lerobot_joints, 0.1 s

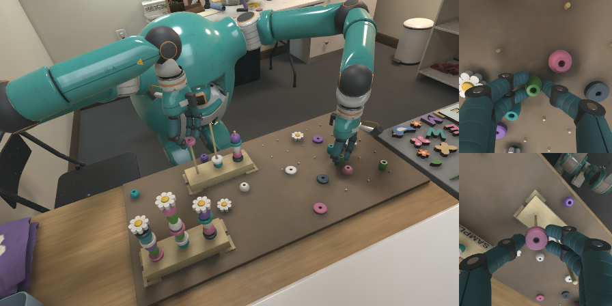R joints 127 79 -65 132 116 -96 -39, 368 -170 170, -1 -1 -100, -55 84 0, 25, tips 0 -22 145, 12 20 146, -12 20 146. L joints 121 64 -88 93 -82 80 -18, 571 180 33, 0 0 -100, 30 -95 0, 14, tips 0 16 146, 12 -16 147, -12 -15 147. Torso joints 310. Base. Camera 909 -345 581, -67 35 -65, 55 83 -12
{"right_j1.pos": 127.2, "right_j2.pos": 79.4, "right_j3.pos": -65.3, "right_j4.pos": 132.0, "right_j5.pos": 115.8, "right_j6.pos": -95.7, "right_j7.pos": -39.2, "right_grip.pos": 20, "right_thumb_x.pos": 0.0, "right_thumb_y.pos": -21.5, "right_thumb_z.pos": 145.5, "right_index_x.pos": 11.5, "right_index_y.pos": 20.0, "right_index_z.pos": 146.4, "right_middle_x.pos": -11.5, "right_middle_y.pos": 20.5, "right_middle_z.pos": 146.3, "left_j1.pos": 121.0, "left_j2.pos": 64.0, "left_j3.pos": -88.1, "left_j4.pos": 92.6, "left_j5.pos": -81.5, "left_j6.pos": 79.7, "left_j7.pos": -18.4, "left_grip.pos": 11, "left_thumb_x.pos": 0.0, "left_thumb_y.pos": 15.8, "left_thumb_z.pos": 146.0, "left_index_x.pos": 11.5, "left_index_y.pos": -16.2, "left_index_z.pos": 146.9, "left_middle_x.pos": -11.5, "left_middle_y.pos": -15.0, "left_middle_z.pos": 146.8, "t1.pos": 309.6, "forward.pos": 0.0, "left.pos": 0.0, "turn_left.pos": 0.0}

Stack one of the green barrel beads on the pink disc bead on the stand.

{"right_j1.pos": 124.0, "right_j2.pos": 79.5, "right_j3.pos": -66.4, "right_j4.pos": 134.1, "right_j5.pos": 112.2, "right_j6.pos": -93.2, "right_j7.pos": -38.6, "right_grip.pos": 8, "right_thumb_x.pos": 0.0, "right_thumb_y.pos": -16.7, "right_thumb_z.pos": 144.2, "right_index_x.pos": 11.5, "right_index_y.pos": 17.1, "right_index_z.pos": 145.6, "right_middle_x.pos": -11.5, "right_middle_y.pos": 17.3, "right_middle_z.pos": 145.6, "left_j1.pos": 121.0, "left_j2.pos": 64.0, "left_j3.pos": -88.1, "left_j4.pos": 92.6, "left_j5.pos": -81.6, "left_j6.pos": 79.7, "left_j7.pos": -18.3, "left_grip.pos": 0, "left_thumb_x.pos": 0.0, "left_thumb_y.pos": 13.2, "left_thumb_z.pos": 145.8, "left_index_x.pos": 11.5, "left_index_y.pos": -14.3, "left_index_z.pos": 146.4, "left_middle_x.pos": -11.5, "left_middle_y.pos": -12.4, "left_middle_z.pos": 146.7, "t1.pos": 309.6, "forward.pos": -0.1, "left.pos": 0.2, "turn_left.pos": 0.0}
